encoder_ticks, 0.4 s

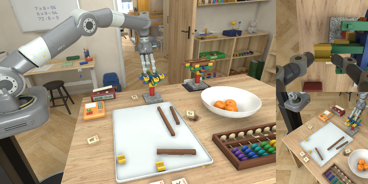R joints -10 58 15 45 -43 93 100, 774 194 198, 1 -4 -100, -28 -96 3, 30, tips 0 -26 176, 30 95 176, 0 26 178, -30 108 170. Torso joints 713. Base. Camera 276 -743 552, 37 81 -45, 89 -44 -7
1931,2711,2215,2561,1560,3110,3183,30,0,-26,176,30,95,176,0,26,178,-30,108,170,713,0,0,2048

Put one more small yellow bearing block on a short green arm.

1929,2709,2213,2554,1558,3122,3177,34,0,-29,176,30,112,167,0,27,178,-30,119,162,713,0,0,2048
